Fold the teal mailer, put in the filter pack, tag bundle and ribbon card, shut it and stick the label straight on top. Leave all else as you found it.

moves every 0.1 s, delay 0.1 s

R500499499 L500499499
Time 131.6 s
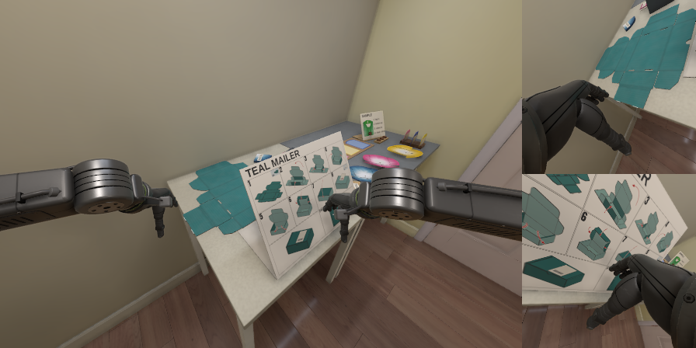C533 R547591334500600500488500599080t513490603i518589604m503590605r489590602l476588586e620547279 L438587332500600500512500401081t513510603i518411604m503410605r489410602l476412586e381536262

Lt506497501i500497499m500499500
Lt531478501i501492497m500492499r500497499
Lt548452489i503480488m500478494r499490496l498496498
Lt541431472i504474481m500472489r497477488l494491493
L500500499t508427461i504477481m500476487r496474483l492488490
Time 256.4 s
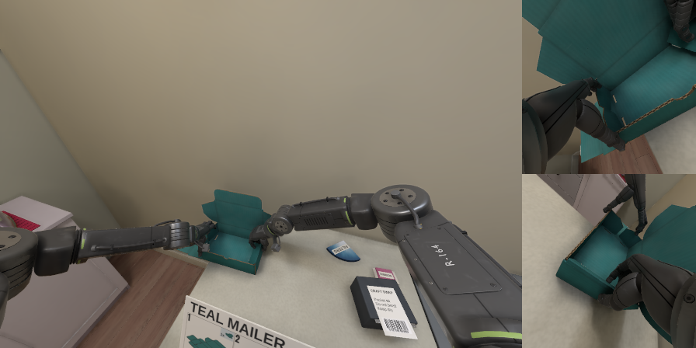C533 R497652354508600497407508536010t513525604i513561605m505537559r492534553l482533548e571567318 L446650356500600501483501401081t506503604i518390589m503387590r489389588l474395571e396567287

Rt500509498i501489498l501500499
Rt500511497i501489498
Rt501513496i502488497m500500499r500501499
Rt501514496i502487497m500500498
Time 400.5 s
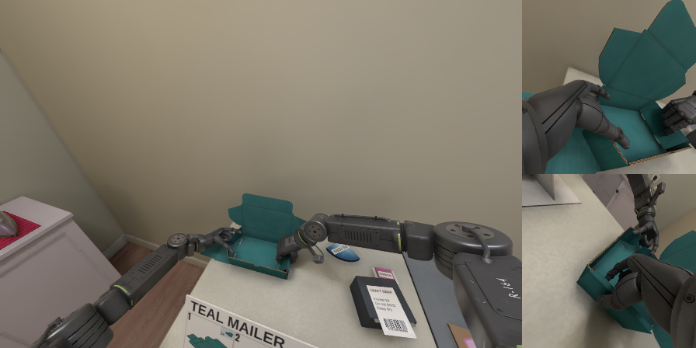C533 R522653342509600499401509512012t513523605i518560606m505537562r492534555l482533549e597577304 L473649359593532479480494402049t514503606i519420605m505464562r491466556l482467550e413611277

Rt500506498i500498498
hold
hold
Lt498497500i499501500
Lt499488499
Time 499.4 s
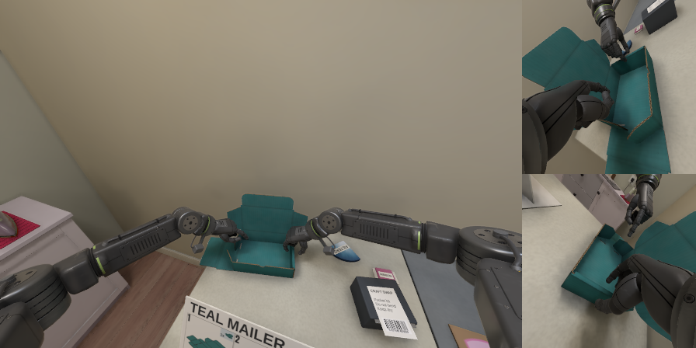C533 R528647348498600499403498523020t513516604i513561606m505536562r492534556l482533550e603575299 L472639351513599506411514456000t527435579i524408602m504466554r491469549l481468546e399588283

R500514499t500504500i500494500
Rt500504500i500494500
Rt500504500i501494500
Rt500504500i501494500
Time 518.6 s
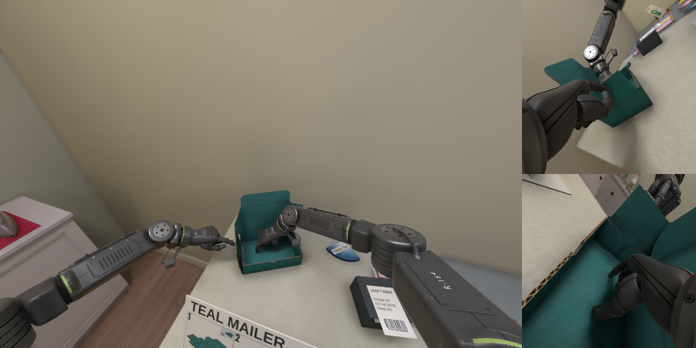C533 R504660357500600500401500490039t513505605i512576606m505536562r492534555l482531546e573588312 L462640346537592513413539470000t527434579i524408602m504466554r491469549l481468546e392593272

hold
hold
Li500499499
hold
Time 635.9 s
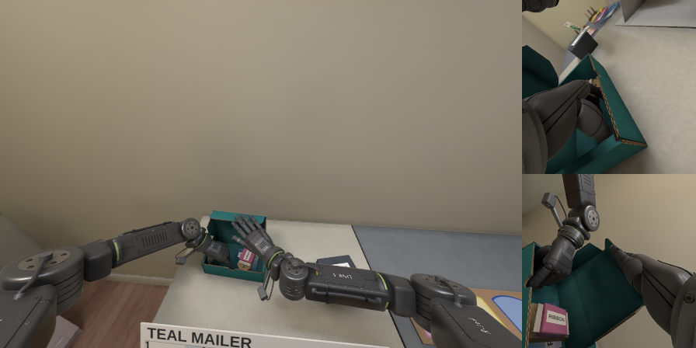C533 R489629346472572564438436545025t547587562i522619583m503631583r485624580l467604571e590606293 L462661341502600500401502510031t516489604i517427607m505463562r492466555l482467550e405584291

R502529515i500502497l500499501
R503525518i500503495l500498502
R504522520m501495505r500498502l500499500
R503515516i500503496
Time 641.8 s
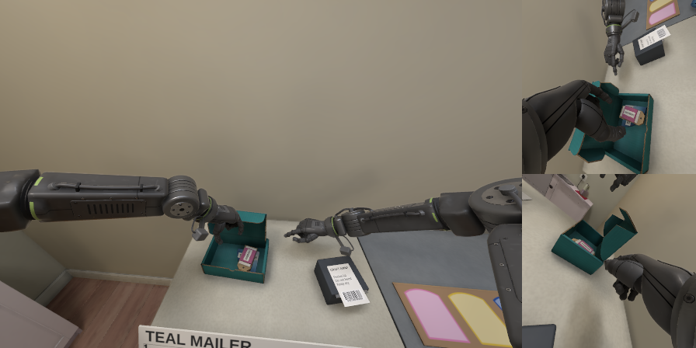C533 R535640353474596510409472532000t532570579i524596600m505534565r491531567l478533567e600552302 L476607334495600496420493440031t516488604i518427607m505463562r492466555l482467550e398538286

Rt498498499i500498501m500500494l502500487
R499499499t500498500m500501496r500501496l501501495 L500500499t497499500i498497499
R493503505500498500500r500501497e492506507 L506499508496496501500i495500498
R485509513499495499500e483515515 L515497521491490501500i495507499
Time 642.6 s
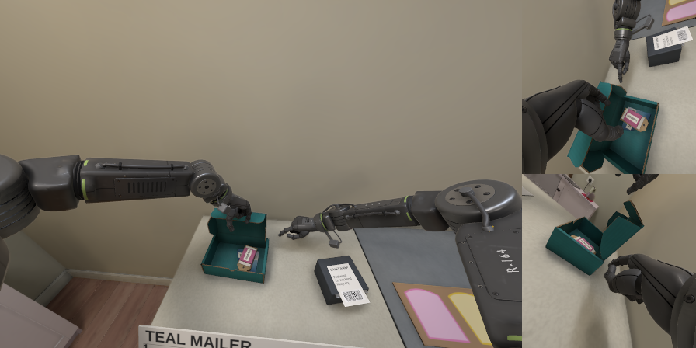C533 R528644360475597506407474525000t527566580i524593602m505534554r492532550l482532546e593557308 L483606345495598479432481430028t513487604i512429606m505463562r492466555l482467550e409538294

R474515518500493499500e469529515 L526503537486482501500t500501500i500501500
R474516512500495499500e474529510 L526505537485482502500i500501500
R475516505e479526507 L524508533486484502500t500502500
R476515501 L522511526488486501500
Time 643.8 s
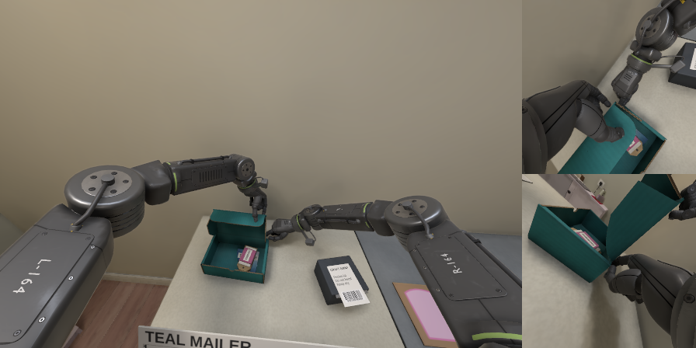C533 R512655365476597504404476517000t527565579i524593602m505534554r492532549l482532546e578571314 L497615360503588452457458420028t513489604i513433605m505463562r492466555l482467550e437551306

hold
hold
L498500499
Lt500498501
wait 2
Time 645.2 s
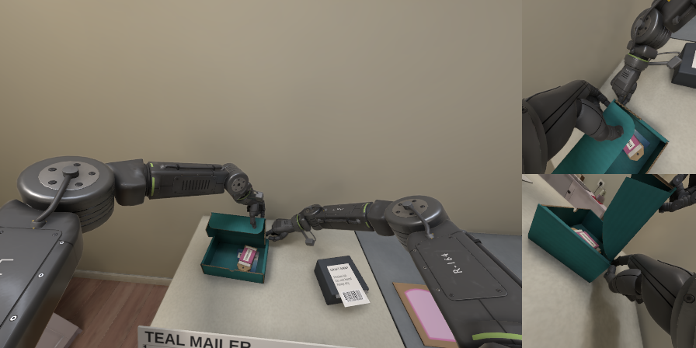C533 R512654365476597504404476517000t527565580i524593602m505534554r492532549l482532546e579571314 L496617354509594468456475414025t513486604i513433605m505463562r492466555l482467550e428545304

L495513469516500491500e474495490
Rt500501499 L498509478510501493500t499501500e482502494
L499505487t499501500i500502501
L500502495
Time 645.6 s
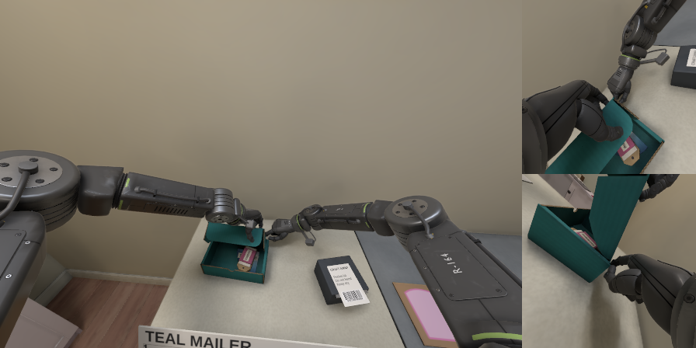C533 R512655365476597504404476517000t527566580i524593602m505534554r492532549l482532546e579571314 L495621346518597485455494411027t512487604i512432605m505463562r492466555l482467550e419541300

Rt501500499 Li501503500
Li501501500
L499502497502500499500t501495500i501504500
L497508491508500496500t502491499i501507499m500500498r500500498l500500499
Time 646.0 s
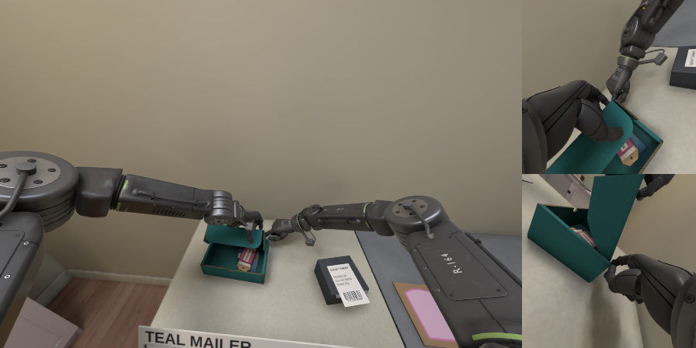C533 R512655365476597504404476517000t528566579i524593602m505534554r492532549l482532546e579571314 L495621345518597485455495411028t512488604i512432605m505463562r492466555l482467550e418541299

R499499498 L496514486514501493500m500500497l500500498
L495518482518501490500t500493499i500508499r500500497
R498499498 L494519483520502488500t499494500m501500497l501500498
L494518486520502487500t499496500i500504500r500500498l501500498
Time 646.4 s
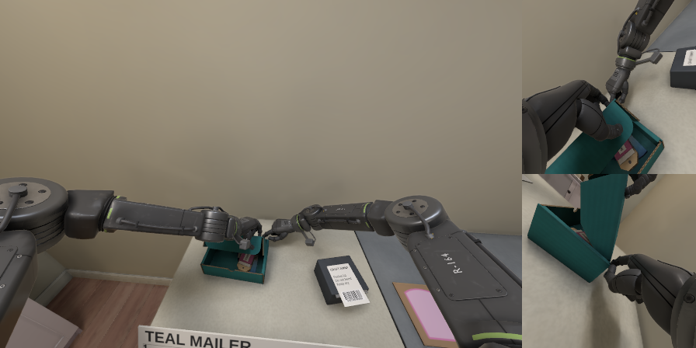C533 R512654365476597504404476517000t528565579i524593602m505534554r492532549l482532546e578571314 L494625342526597500454512412021t513483604i513436605m505463559r492466553l482467548e410550297

Rt500501500 L495517489520503487500t499498500i500501500m500500498
R498499499 L496516490519503487500t499500500r499499499l500499499e476562470
Rt500501500 L496516491519504487500i501499501m500500501l500499500
R498500499 L496516491519504487500t499501500r500500501l500500501
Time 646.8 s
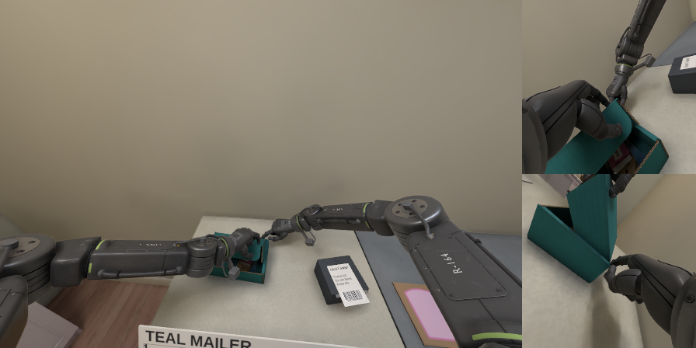C533 R512654365476597504404476517000t527566579i524593602m505534554r492532549l482532546e579571314 L493630339540590520455538419020t513483604i512437605m505463556r492466551l483467546e399573289

R498500498 L496516493518503488500i500499500m500500503r500500502
L496513496512502492500t500504500i500498500l500500502
Lt500504500m500500503r500500503l500500501
Li500498500m500500504r500500503l500500501
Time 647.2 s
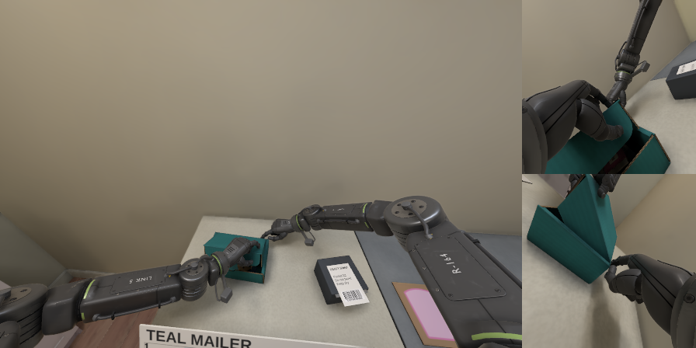C533 R512654365476597504404476517000t526566579i524593602m505534554r492532549l482532546e578572315 L493634337550580534457557430025t514487604i513435605m505463558r492466552l482467548e395591277

Lt498502500m500500504r500500504l500500501
Rt502500500 Lm499500505l500500501
Lt497500500m499500504l500500501
L500501499502500499500t496499500m500500502l500500501
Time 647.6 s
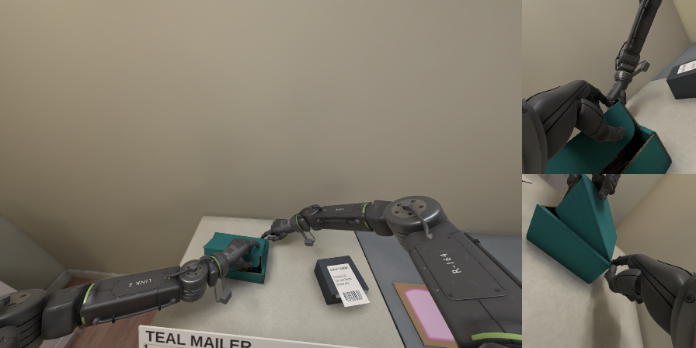C533 R512655365476597504404476517000t527566579i524593602m505534554r492532549l482532546e578571314 L493635337551579534457558430028t515489604i513434605m505463564r492466556l482467549e395593275

Rt501499501 L500505496507503495500m500500499r500501500
L499511493510506492500
L498516491511510491500t497498500m500500498
L496518491508509494500r500500499
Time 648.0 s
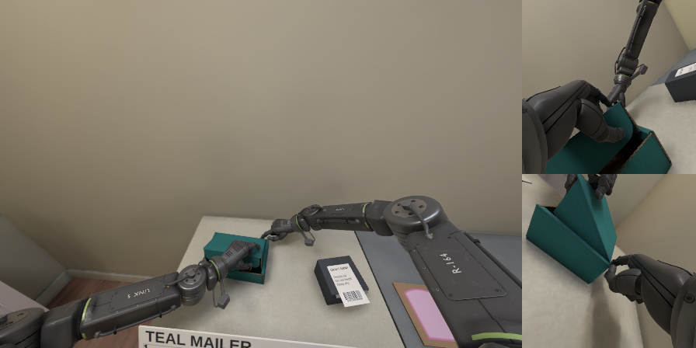C533 R512655365476597504404476517000t527566579i524593602m505534554r492532549l482532546e578571314 L493636336557573537458565437029t512490604i513433605m505463563r492466556l482467550e395599270

L497515492501505500500t498497500e503513487
L497511494496499505500e493480517
L497505496495497505500t499497500e490471525
L497503498
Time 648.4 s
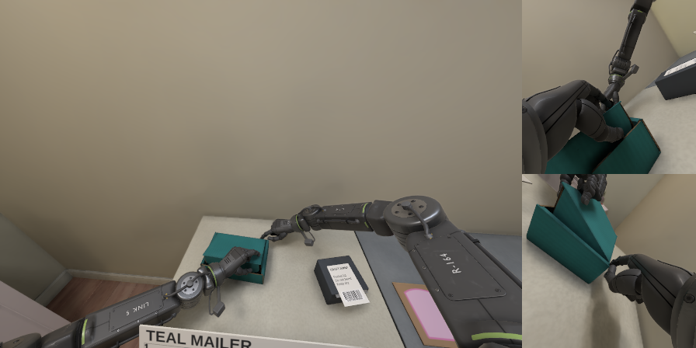C533 R512655365476597504404476517000t527566579i524593602m505534554r492532549l482532546e578571315 L492641334559573535455566440028t511489605i513433605m505463562r492466555l482467550e397607263

Rt501499501
hold
Lm501501500
L501499499499499501500t499498500
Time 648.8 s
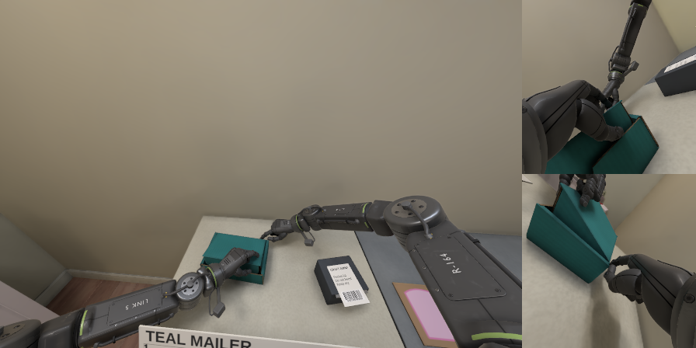C533 R512655365476597504404476517000t528565579i524593602m505534554r492532549l482532546e578571315 L492641333557574535455564438027t512487605i513433605m505463563r492466555l482467550e395602267

L501499498494497504500
L501499496489494508500
L501499495485492511500t500498499
L500500495484491513500
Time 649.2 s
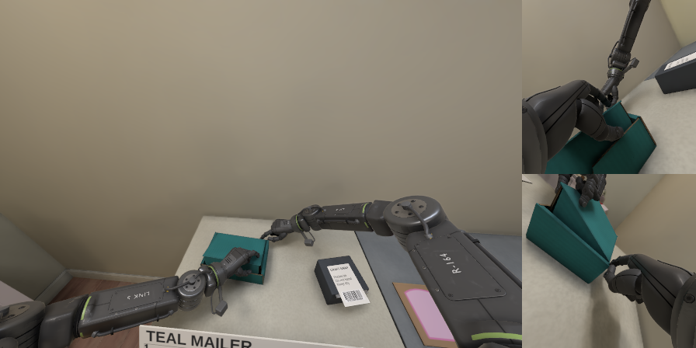C533 R512655365476597504404476517000t528565580i524593602m505534554r492532549l482532546e578571314 L492641333552580531454557431026t512487605i513433605m506464563r492466555l482467550e395596272

L500501495483492513500t500500499
R500499499t499500500 L500502495483494513500t501502500m499500500
L500503495482496513500i500503500
L500505496481497513500i499504500e522459531
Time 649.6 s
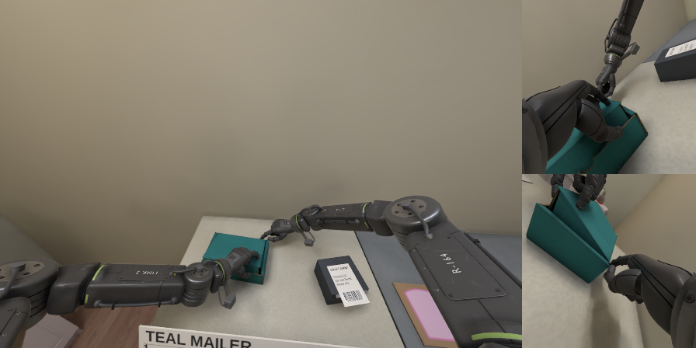C533 R512655365476597504404476517000t528565580i524593602m505534554r492532549l482532546e578571314 L492642331538591518455535418027t512487604i513431605m505464563r492466555l482467550e397583284

L500505497481498512500e526457530
L500506497481499511500i500505500
L500507498483499510500i500505500
L500508498485499508500
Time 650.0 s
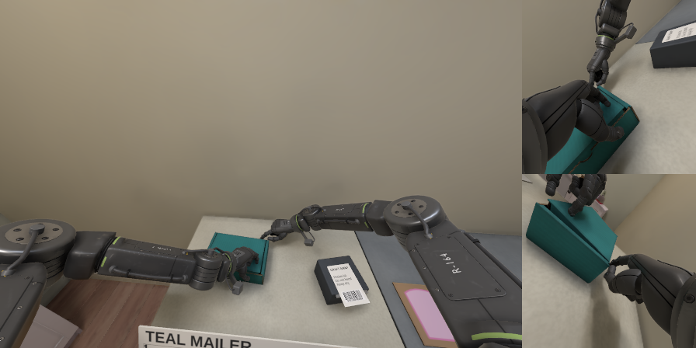C533 R512655365476597504404476517000t527565580i524593602m505534554r492532549l482532546e578571314 L491645329524597496453508412027t513488604i512433605m505464563r492466555l482467550e406566295

L500509498
L500509499495500503500i500504500
L500508498
Li500502500
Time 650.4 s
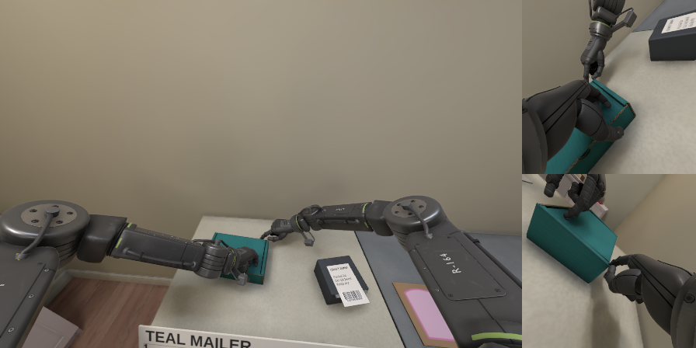C533 R512655365476597504404476517000t527565580i524593602m505534554r492532549l482532546e578572315 L491646330520597488454499411026t513488604i512435605m505464563r492466555l482467550e410562298

hold
Rt500501499
hold
hold
R511487499500501500500 L498494498i500500501
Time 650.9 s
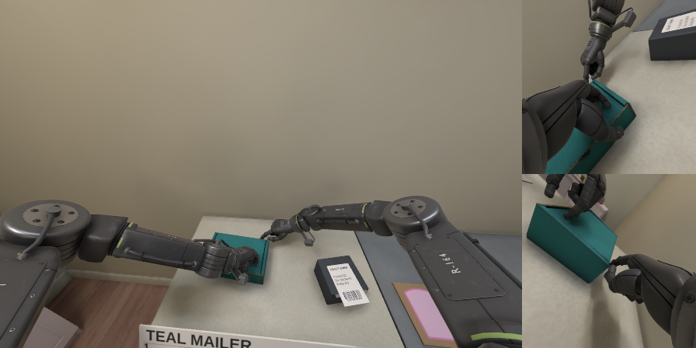C533 R512655365476597504404476517000t527566579i524593602m505534554r492532549l482532546e578572315 L491646330520597489454499411026t513488604i513435605m505464563r492466555l482467550e410562299

R522476497500502500500 L495480500
R529469486500504500500 L489469507499503501500
R525472471501506500500 L483466513501507502500i500499500
R513481454500510501500 L473478522502512503500e500461496
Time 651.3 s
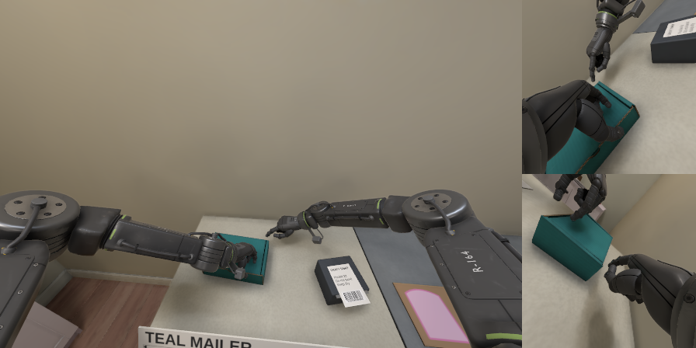C533 R518648362476597505405476520000t527566579i524593602m505534554r492532549l482532546e585566312 L489640330519597487452498412026t513488604i513435606m505464563r492466555l482467550e410557297

R501490444500512501500 L467491528502516504500e508465499
R494497446500512501500 L467500529502516504500e518468503
R492499455500510501500 L472502526503514503500e522473505
R493500462500509501500 L477501523504511503500e501499500
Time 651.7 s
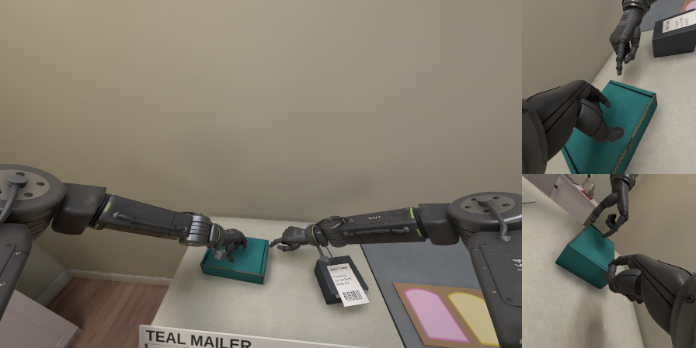C533 R520644346477597509409475532000t527566579i524593602m505534554r492532549l482532546e598560305 L479637340512598486438497422026t513488604i513434606m505464563r492466555l482467550e411544297

R492500463499509501500 L479501522504511503500e477528493
R487501456500510500500 L474502524503514504500e463553488
R479502449500512500500 L465504528503518505500e468558488
R467504449500512500500 L458505533503521505500e481553490
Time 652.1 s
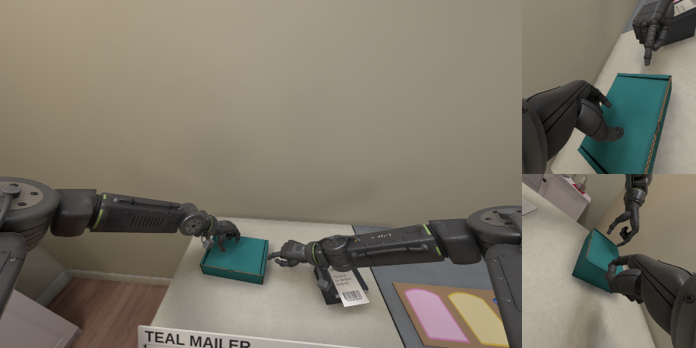C533 R517645332477597512413474542000t527566579i524593602m505534554r492532549l482532546e604564300 L470637348506599489427497431026t513488604i513434606m505464563r492466555l482467550e407549295

R459506456500511501500 L457505535504522505500e494543495
R467504472500508501500 L458504536504522505500e507533503
R482503486 L459505537504522505500
L460505537504522505500
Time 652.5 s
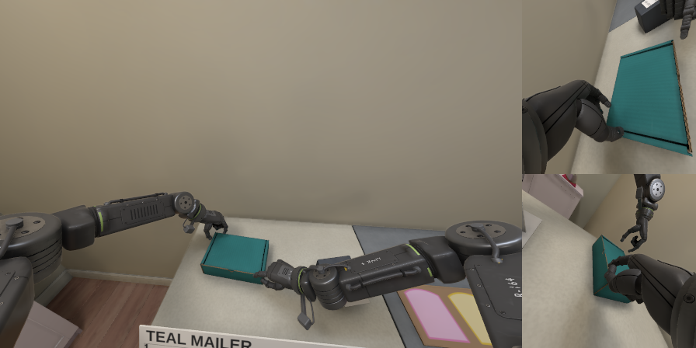C533 R506646319478597514419474553000t527566579i524593602m505534554r492532549l482532546e601574301 L456639360498600492413494451026t513488604i513434606m505464563r492466555l482467550e403565293

R500500498 L462504534504520505500
L474502523504514504500
hold
hold
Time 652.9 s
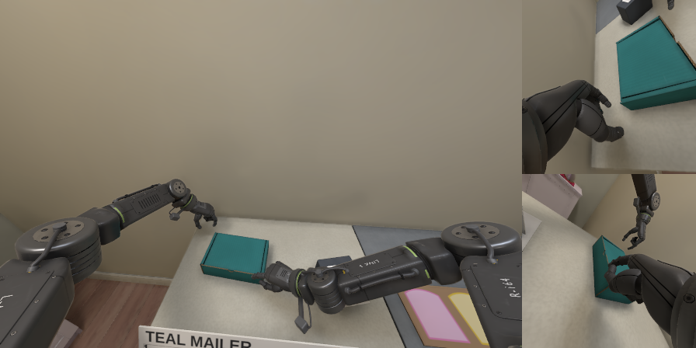C533 R505646318478597514420474553000t527566579i524593602m505534554r492532549l482532546e600575301 L443640371493600496405492470026t513488604i513434606m505464563r492466555l482467550e412573298

L499499499
hold
hold
Lt513493501i500492500m500500505r500500501
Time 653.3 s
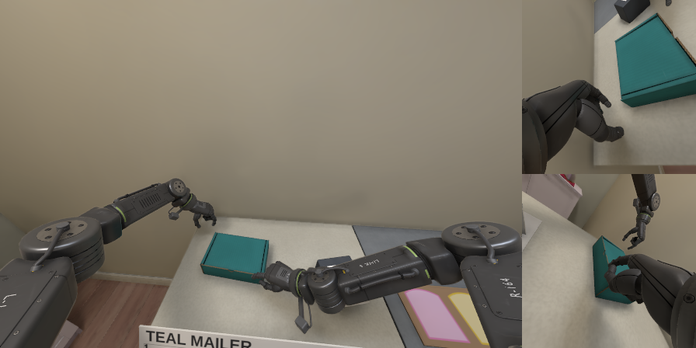C533 R505646318478597514419474553000t527566579i524593602m505534554r492532549l482532546e600575301 L443640371492600497405491471026t513488604i513434606m505464563r492466555l482467550e413573298

Lt534477495i503473495m499491526r500500514l501501506
Lt543459482i505460487m498455542r497478541l497494526
Lt530447468i507462482m499418523r494434539l489464537
Lt500445462i507475483m500419494r494418512l483435517
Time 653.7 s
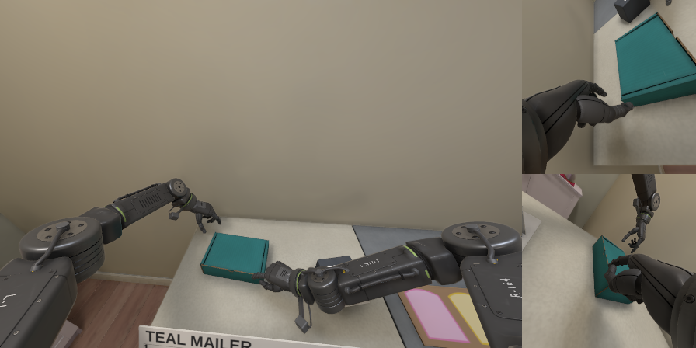C533 R505646318478597514419474553000t527566579i524593602m505534554r492532549l482532546e600575301 L443641371492600497405491471027t554459595i516400598m503438602r490458587l483465568e413573298

Li505486488r497437485l487442498
Lt490485490i502496496m500491493r500480490l494473490
Lt495499501i501503503m500506505r500497498l498493494
Lt496507509i502511510m500547517r501519511l500504502
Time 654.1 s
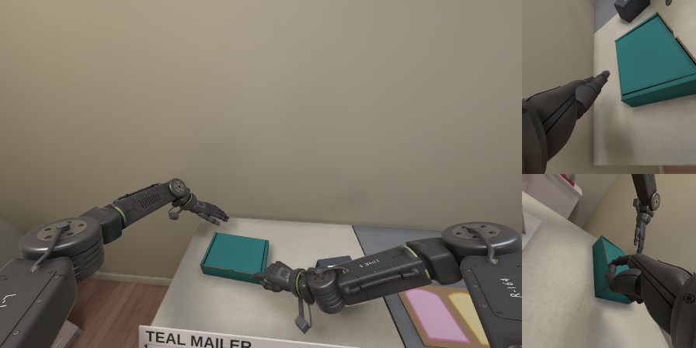C533 R505646318478597514419474553000t527566579i524593602m505534554r492532549l482532546e600575301 L443640371492600497405491471023t550415563i522382584m503376591r486385588l465405578e413573298

Lt490512513i502516512m501581495r504563506l507534510
Lt483516513i502519512m501577460r506580473l515562491
Lt484512507i501512507m499541449r504558453l514555466
Lt488506502r502519457l513526462
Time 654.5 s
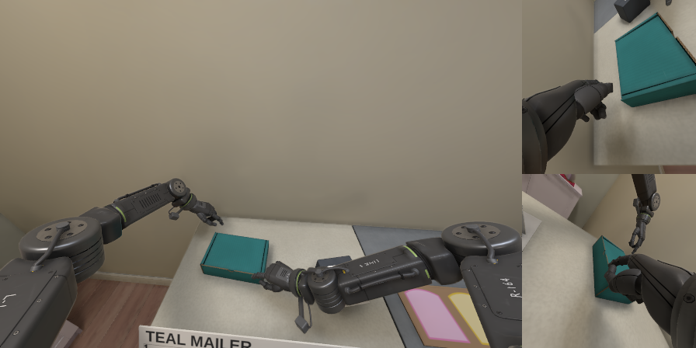C533 R505646318478597514419474553000t527566579i524593602m505534554r492532549l482532546e600575301 L443640371492600497405491471000t535428578i524402599m504464574r491462581l473457580e413573298

Lt495504502i500505502
Lt499502500m500500496r500499493
R500501499 L500501499t500502500r500500498l499499497
R500510500 L500509498r500500499l500499498
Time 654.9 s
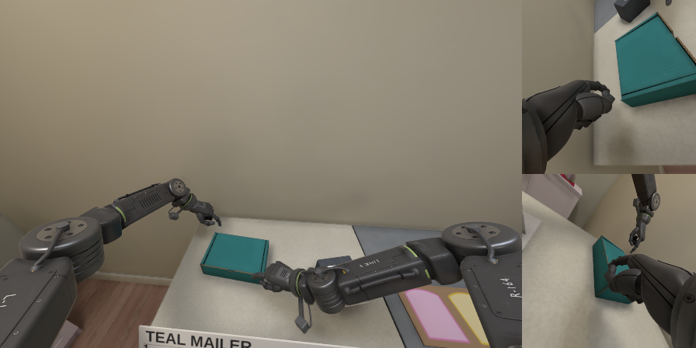C533 R505646318478597514419474553000t527566579i524593602m505534554r492532549l482532546e600575301 L443640371492600497405491471000t528433579i524408601m504466554r492469550l482469549e413573298

R500519501 L500518497t500501500
R501525502 L500525496t499501500l501500499
R501525503 L500525495
R501518505 L499518493
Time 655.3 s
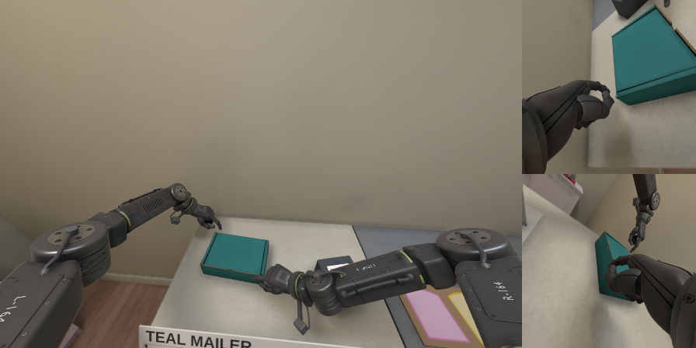C533 R505653319478597514419474553000t527566579i524593602m505534554r492532549l482532546e599578301 L443647371492600497405491471000t528434579i524408602m504466553r492469549l482468547e415576298

R501510507 L498509491l500500499
R502504508 L494503490
R502501509500501500500 L490500490501499499500
R502500511500502500500 L486499490501498499500e484496493
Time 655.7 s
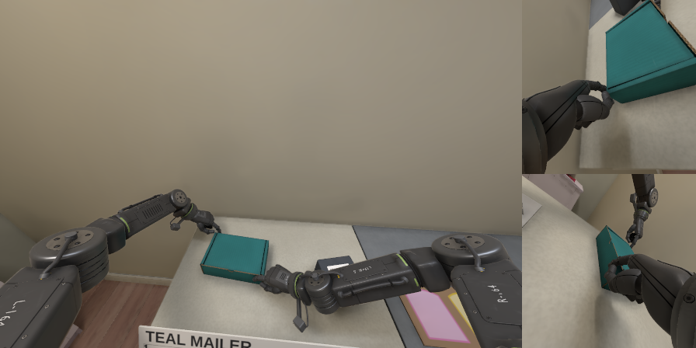C533 R506657322478597514419474553000t527566579i525593602m505534554r492532549l482532546e599582300 L442650368492600497405491471000t527435579i524408602m504466553r492469549l482468546e414578297

R502499513500503500500 L483500490501497499500i500501501
R502499514501503500500 L481500489500496498500
R502500516501503501500 L480500487500496498500i500500501
R501500517501503501500e496498504 L480500486500496498500
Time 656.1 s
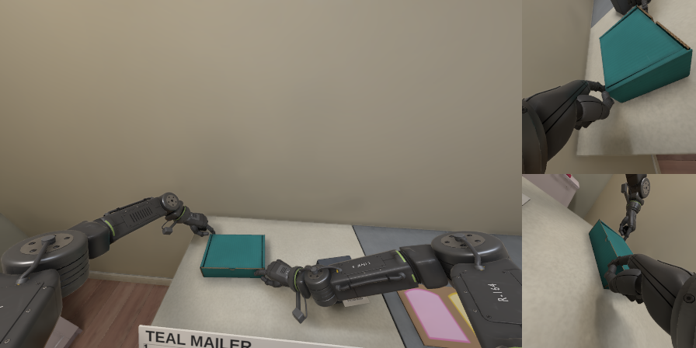C533 R506656326478596515421474555000t527566579i525592602m505534554r492532549l482532546e598581301 L436650365493600498406493467000t527435579i524408602m504466553r492469549l482468546e407577294

R500500517501503501500i499501499 L481500485501496498500
R500500517501504500500 L482500486501496498500i500502500
R499500517 L484500486500496498500
R499499515500503500500 L487500488500497499500
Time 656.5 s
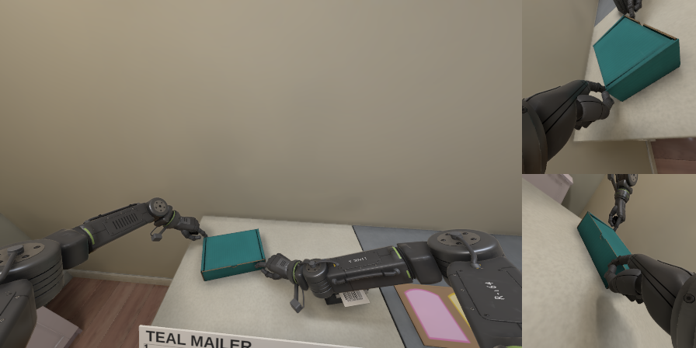C533 R506657333478596517423472558000t527566579i524591602m505534554r492532549l482532546e597581302 L430651361496600499407495463000t527435579i524409603m504466553r492469549l482468546e400577289

R499499513500502501500i499501500 L490500490500497499500i501499499
R499499508 L494499493
hold
Ri500502499
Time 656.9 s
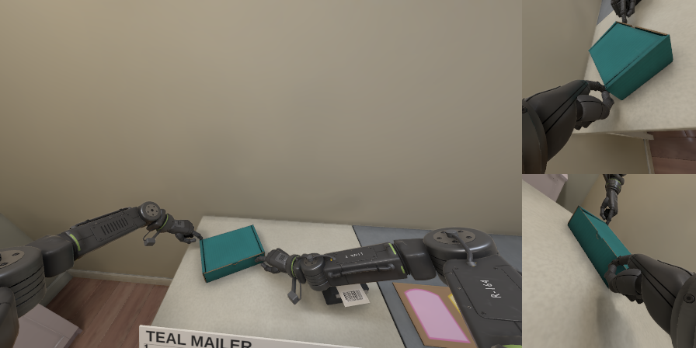C533 R506657337478596517425472560000t527566579i524591602m505534554r492532549l482532546e596581303 L427651358497600498409496460000t527435579i524408602m504466553r492469549l482468546e396576285

Ri500502499
hold
Li500500501
hold
L501499499
L502499499
hold
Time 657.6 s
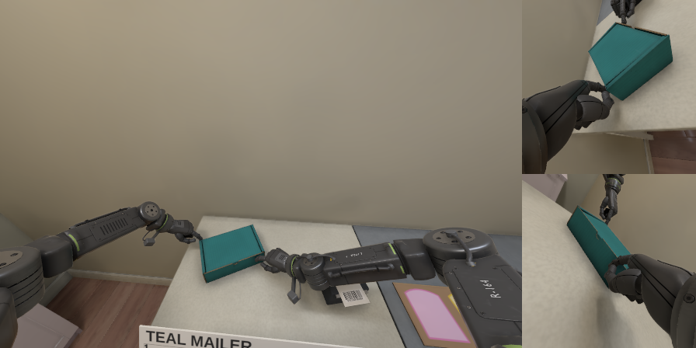C533 R506657337478596517425472560000t527566579i524592602m505534554r492532549l482532546e596581303 L427651358497600498409496460000t527435579i524408602m504466553r492469549l482468546e395576285

Li500500499
Ri501501500 Li500499499
hold
hold
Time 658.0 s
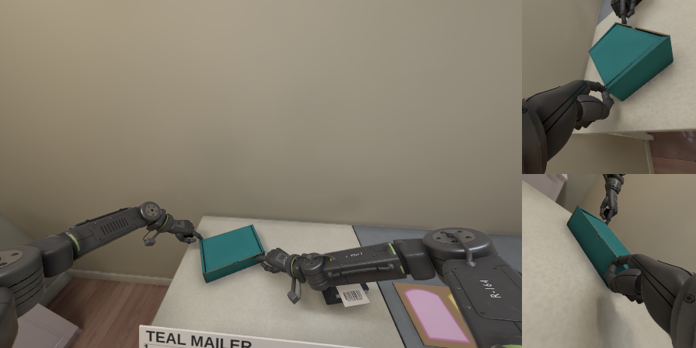C533 R506657337478596517425472560000t527566579i524592602m505534554r492532549l482532546e596581303 L427651358497600498409496460000t527435579i524408602m504466553r492469549l482468546e396576285

R500500504501501500500i500502500 L500499498501499500500
R500500510501502500500 L498500496501498499500
R499500515 L495500492501497499500
R497500517500503500500i499500500 L492500488500497499500
R494499518500503500500i499499500 L490500485500497499500
